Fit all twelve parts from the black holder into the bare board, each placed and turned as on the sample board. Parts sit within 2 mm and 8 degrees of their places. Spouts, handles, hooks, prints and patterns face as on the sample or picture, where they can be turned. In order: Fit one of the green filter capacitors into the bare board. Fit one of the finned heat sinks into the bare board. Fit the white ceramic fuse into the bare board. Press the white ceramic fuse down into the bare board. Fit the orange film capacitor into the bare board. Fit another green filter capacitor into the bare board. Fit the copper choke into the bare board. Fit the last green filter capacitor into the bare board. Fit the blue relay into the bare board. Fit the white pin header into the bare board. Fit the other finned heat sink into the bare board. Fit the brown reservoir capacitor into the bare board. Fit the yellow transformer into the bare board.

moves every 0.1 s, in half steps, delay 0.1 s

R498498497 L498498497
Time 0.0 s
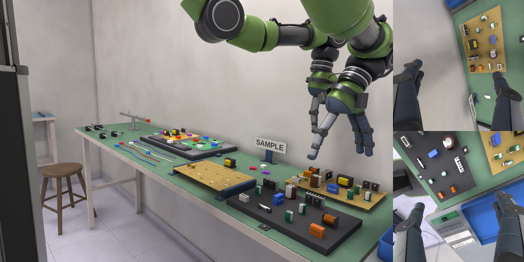C512 R581542391500600500596500529126t500425646i512574647m488574647e536461341 L606530448546588514416548474126t500575645i512426647m488426647e512467420

R498492497 L498492497
R498482497e505478504 L498482497e506480501
R498474497e505468504 L499472498e506470501
R498474497e505464504 L497474500e507466503
Re505474504 L496484498
hold
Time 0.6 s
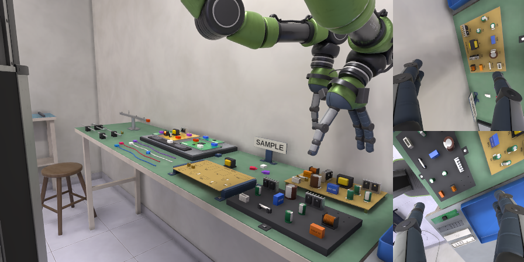C512 R581539391500600500596500529126t500425646i512574647m488574647e536458341 L606527448546588514416548474126t500575645i512426647m488426647e512464420

hold
R498496497
hold
hold
R490504500503492498500 L483502514500496500500
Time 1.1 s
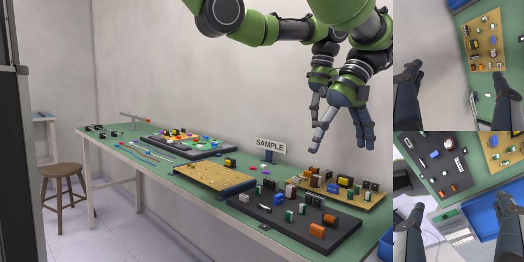C512 R581539391500600500596500529126t500425646i512574647m488574647e536458341 L606526448546588514416548474126t500575645i512426647m488426647e512464420

R484510502506484495500 L467510533502492499500
R474520504510474493500 L440518560502486499500
R465526506513464491500 L418526578500482497500
R459530508515458489500 L402528590500478497500
R455530505515454489500 L392530593500476497500
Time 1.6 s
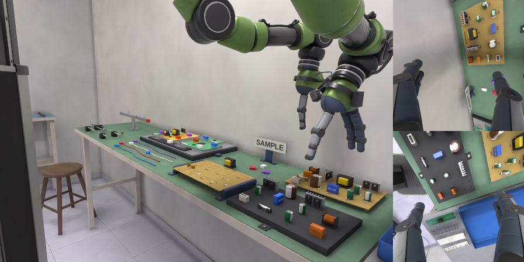C512 R578542392503600505590495543126t500425646i512574647m488574647e532462340 L597529458545587517419549468126t500575645i512426647m488426647e506468422

R451530503513452491500 L384528588502474499500
R450528499513450491500 L379528585502474499500
R447524494512450489500 L373526577502472499500
R444522491510450490500 L369524572502472499500
R443518486509450491500 L365520563502472499500
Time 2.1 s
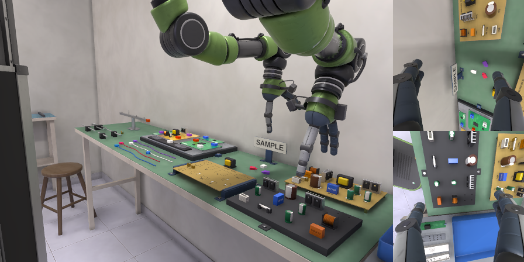C512 R568548393506598516570484569126t500425646i512574647m488574647e521471335 L574535476543587525426550455126t500575645i512426647m488426647e491476424

R442516485509448491500 L360516556503472498500
R442514480507448493500 L357514548503472498500
R439512477505448494500 L354512541503472498500
R439508473504448495500 L353508532503472500500
R439504470504448495500 L352506523503470500500
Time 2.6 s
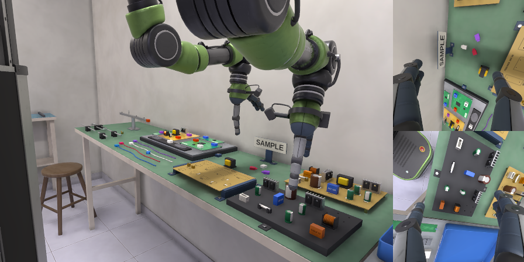C512 R557551391504597523541477588126t500425646i512574647m488574647e509479327 L546539487539586534437552442126t500575645i512426647m488426647e473484420

R438502466504448495500 L349502513503470500500
R440500462501450494500 L347498504502468499500
R440498457499450496500 L349494495502468499500
R439494453499448496500 L350490487502468499500
R439492450496448495500 L350486477503468500500
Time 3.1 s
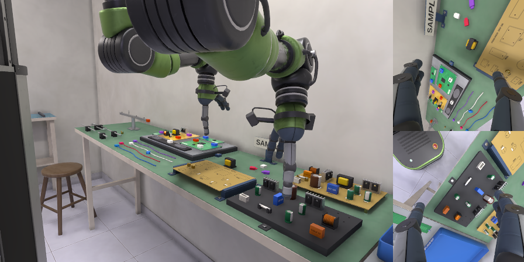C512 R545551384499597525507475597126t500425646i512574647m488574647e499484317 L516539490531585542451553431126t500575645i512426647m488426647e458488410

R440488444496448495500 L355480469504468499500
R442486440494448495500 L367478463503470500500
R446482435492450496500 L383476461503472500500
R450482437492452496500 L411480465503478500500
R458482442492458496500 L437484474503484500500
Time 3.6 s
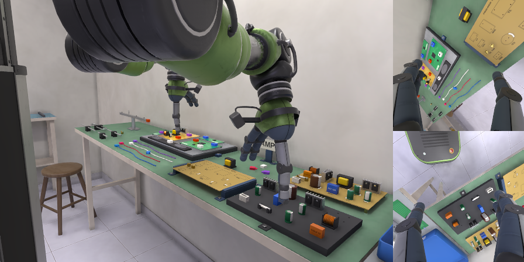C512 R533549373494598520472479594126t500425646i512574647m488574647e489488305 L489535484522584549466554423126t500575645i512426647m488426647e448488393

R467484455493468497500 L466490483
R475488466494478499500
R486492481497486500500
hold
hold
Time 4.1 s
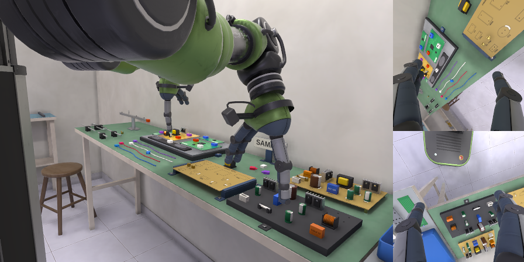C512 R528546365492598515454483587126t500425646i512574647m488574647e484488296 L483534481520584551470555422126t500575645i512426647m488426647e446487387

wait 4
R498498497 L496498498
hold
hold
R498500497 L498498497
hold
hold
B501502501
B504509503
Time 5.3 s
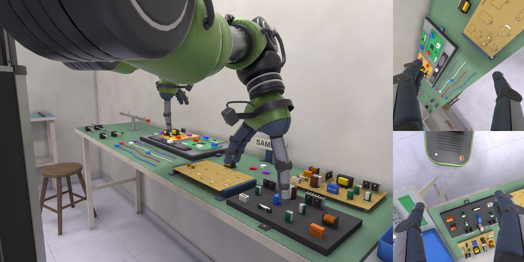C512 R528546365492598515453483587126t500425646i512574647m488574647e484488295 L483534481519584551470555422126t500575645i512426647m488426647e446487387

B508520507
B512531511
B515541515
B519549518
B521556521
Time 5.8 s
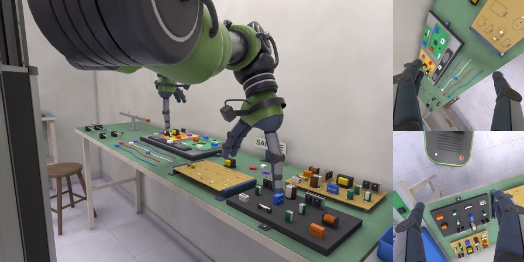C512 R528546378491598515451482585126t500425646i512574647m488574647e486488309 L479533493518583552472555421126t500575645i512426647m488426647e445487399

B523560522
B523563523
B524564523
B523563524
B523560522
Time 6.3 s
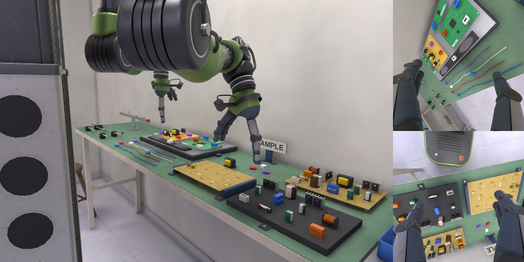C512 R526546419490598514444483581126t500425646i512574647m488574647e490488345 L469534530514584553479555419126t500575645i512426647m488426647e442487432

B521556521
B519549518
B515541515
B512532512
B508522508
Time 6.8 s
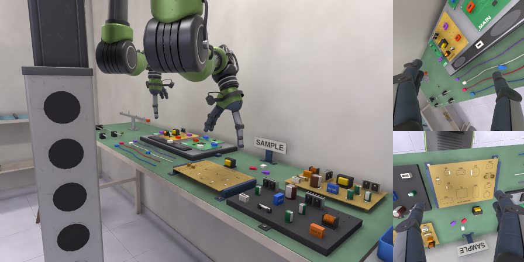C512 R522546454489599513439483577126t500425646i512574647m488574647e491488377 L456534561510584553484554417126t500575645i512426647m488426647e437487460

B505510504
hold
hold
hold
hold
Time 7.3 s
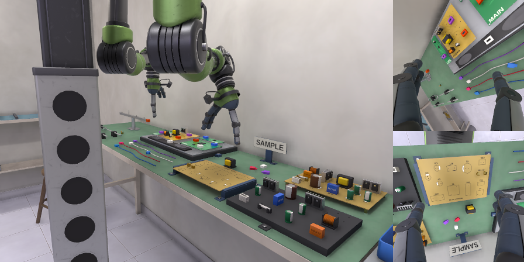C512 R521546460489598513437483576126t500425646i512574647m488574647e491488383 L454534566509584554486555417126t500575645i512426647m488426647e436487466

hold
hold
hold
hold
hold
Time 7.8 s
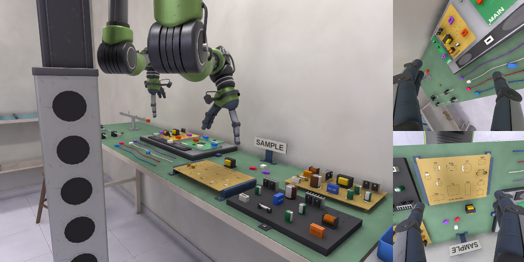C512 R521546461489599513437483576126t500425646i512574647m488574647e491488384 L454534567509584554486555417126t500575645i512426647m488426647e436487466

hold
hold
hold
hold
hold
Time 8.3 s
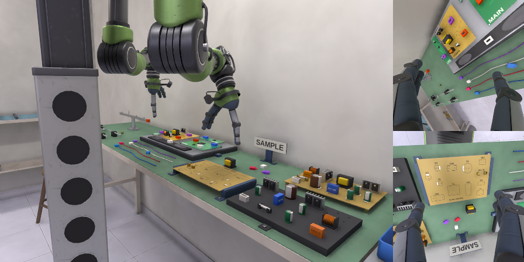C512 R521546460489598513437483576126t500425646i512574647m488574647e491488384 L454534566509584554486555418126t500575645i512426647m488426647e436487466

R502498496t500501500i500499500m500499500
R511494485t500509500i500491500m500491500
R528490470497500500500t500512500i500488500m500488500
R552482445494500499500t500511500i500489500m500489500
R575474426492500499500t500510499i500490499m500490499
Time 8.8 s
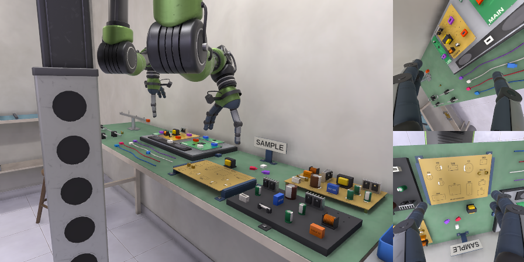C512 R522546459489599513437483576116t500433646i512566647m488566647e491488383 L454534566509584554486555417126t500575645i512426647m488426647e436487466

R589468409489500498500t500511500i500489500m500489500
R598464400489500498500t500511500i500489500m500489500
R602464395488502497500t500512500i500488500m500488500
R603462394486502498500t500511500i500489500m500489500
R603464394486500498500t500511500i500489500m500489500
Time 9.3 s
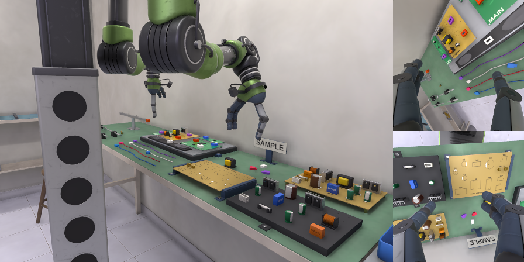C512 R539540442489599507437488577083t500449646i512549647m488549647e488488380 L454534566509584554486555417126t500575645i512426647m488426647e436487466

R605462395486500498500t500511500i500488500m500488500
R605464395486500498500t500512500i500488500m500488500
R600464399486500498500t500512500i500488500m500488500
R586470411488500497500t500512500i500488500m500488500
R571474427490500497500t500504499i500496499m500496499
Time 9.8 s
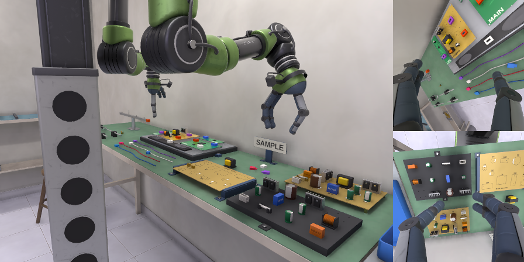C512 R560533422490599499438495578049t500466646i512532647m488532647e489488382 L454534566509584554486555417126t500575645i512426647m488426647e436487466

R548482451t500514496i500489497m500489497
R531488468t500503499i500498499m500498499
R514494482t500512497i500491498m500491498
Rt500498502i500500502m500500502
Rt500505499i500497500m500497500
